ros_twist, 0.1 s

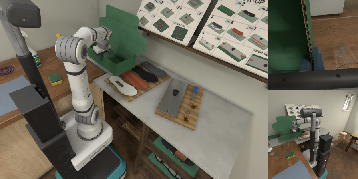R 366 266 132, 1 34 -94, -100 0 -1, 3. Base. Camera -182 -516 711, 57 46 -68, 68 -73 8

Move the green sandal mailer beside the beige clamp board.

twist: {linear: {x: -0.021, y: -0.236, z: 0.008}, angular: {x: -0.01, y: 0.02, z: 0.00}}
gripper: {position: 0.000}
cmd_vel: {linear: {x: 0.000, y: 0.000}, angular: {z: 0.00}}
